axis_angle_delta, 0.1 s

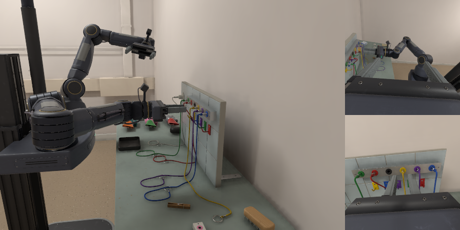R 559 -242 266, 100 5 0, 5 -100 0, 27. L 410 86 461, -27 -94 -20, -95 23 21, 110. Camera 374 -1130 488, 16 95 -27, 99 -16 1

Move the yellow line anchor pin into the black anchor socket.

right position: 0.9 0.0 -0.1; rotation: 0.35 -0.89 -0.29 0.1
left position: 0.0 0.0 0.0; rotation: -0.27 -0.96 0.01 0.1
